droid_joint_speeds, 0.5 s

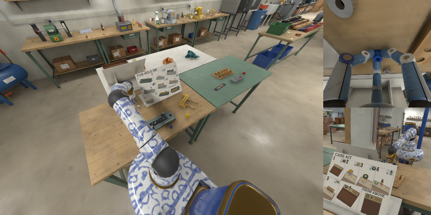R joints 2 68 -38 65 51 43 -87, 688 -238 17, 29 -11 -95, 75 64 15, 15, tips 0 -15 146, 15 9 146, -12 7 146. Torso joints 590. Base. Camera -7 94 761, 44 -48 -76, -74 -68 0

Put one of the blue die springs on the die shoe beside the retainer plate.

[-0.15, -0.41, -0.01, 0.41, -0.08, -0.06, -0.13, 1.00, 0.000, 0.000, 0.000, 0.000, 0.000, 0.000, 0.000, 0.000, 0.000, 0.000, 0.000, 0.000, 0.000]
